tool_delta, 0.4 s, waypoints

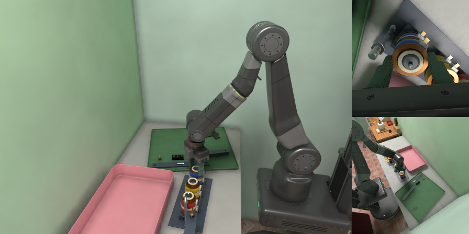R 67 689 819, 1 100 0, 51 0 -86, 54. Base. Camera 795, -1 48 88, 100 3 0

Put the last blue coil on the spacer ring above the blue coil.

R500501508500500500490 B500500500
